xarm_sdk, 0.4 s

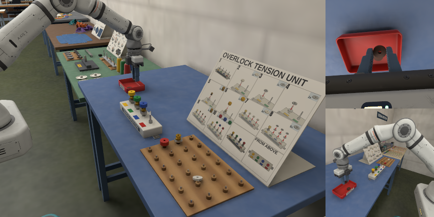R 716 99 58, -1 0 -100, -19 -98 0, 26. Camera 79 -982 497, 54 72 -44, 80 -60 -1
arm.set_servo_cartesian([716.1, 99.1, 57.8, 179.8, 0.7, -10.7])
arm.set_gripper_position(201)

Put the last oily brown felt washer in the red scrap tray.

arm.set_servo_cartesian([716.5, 99.3, 50.4, 179.9, 0.5, -10.7])
arm.set_gripper_position(155)
